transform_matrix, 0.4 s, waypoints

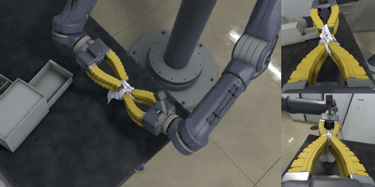R 684 148 149, -2 98 -21, 100 2 0, 3. L 684 178 113, 0 -94 -34, -100 0 0, 0. Camera 1103 449 1115, -40 -22 -89, -68 73 12
right matrix: -0.004 1.000 -0.021 0.684 0.206 0.021 0.978 0.148 0.979 -0.001 -0.206 0.149; gripper: 0.003
left matrix: 0.000 -1.000 0.002 0.684 -0.339 -0.002 -0.941 0.178 0.941 -0.001 -0.339 0.113; gripper: 0.000

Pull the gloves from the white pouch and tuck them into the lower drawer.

right matrix: -0.005 1.000 -0.019 0.685 0.195 0.019 0.981 0.146 0.981 0.001 -0.196 0.145; gripper: 0.000
left matrix: 0.003 -1.000 0.001 0.683 -0.346 -0.002 -0.938 0.181 0.938 0.003 -0.346 0.109; gripper: 0.001
